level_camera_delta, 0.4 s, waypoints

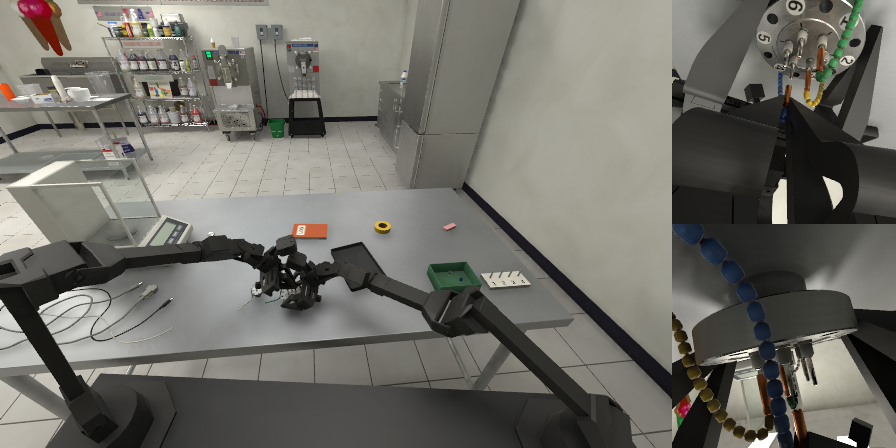R -151 640 523, -80 59 3, -5 -2 -100, 64. L -119 587 519, 61 78 12, -20 0 98, 3. Camera 663, 0 58 81, 100 0 0

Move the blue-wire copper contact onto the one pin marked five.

R500500500500500500494 L496497496500499500497
